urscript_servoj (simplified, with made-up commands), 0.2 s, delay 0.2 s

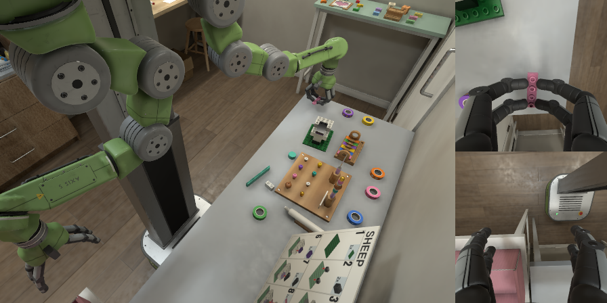R joints 98 -68 76 92 136 126 -53, 50 -405 103, 0 0 -100, 0 100 0, 126, tips 18 -74 147, 18 74 147, -18 74 147, -18 -74 147. L joints 66 14 39 37 35 -110 -35, 282 660 39, 0 0 -100, -100 7 0, 10, tips 19 14 130, 18 -12 131, -18 -12 130, -18 14 131. Torso joints 832. Base. Camera 514 -331 786, -39 52 -76, 80 60 0
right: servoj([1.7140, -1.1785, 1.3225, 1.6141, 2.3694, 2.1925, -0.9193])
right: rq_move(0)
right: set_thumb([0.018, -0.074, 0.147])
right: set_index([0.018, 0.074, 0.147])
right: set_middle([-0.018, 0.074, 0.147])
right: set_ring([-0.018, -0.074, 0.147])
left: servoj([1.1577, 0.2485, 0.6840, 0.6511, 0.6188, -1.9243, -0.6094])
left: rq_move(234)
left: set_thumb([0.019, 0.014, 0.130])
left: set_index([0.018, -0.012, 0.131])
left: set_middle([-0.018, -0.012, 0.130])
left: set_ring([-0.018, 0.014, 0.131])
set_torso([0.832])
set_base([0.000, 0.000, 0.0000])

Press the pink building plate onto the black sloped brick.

right: servoj([1.7143, -1.1773, 1.3230, 1.6124, 2.3692, 2.1930, -0.9198])
left: servoj([1.1537, 0.2348, 0.7095, 0.6516, 0.6296, -1.9455, -0.5638])
left: rq_move(255)
left: set_thumb([0.019, 0.010, 0.127])
left: set_index([0.018, -0.003, 0.125])
left: set_middle([-0.018, -0.004, 0.126])
left: set_ring([-0.018, 0.003, 0.125])
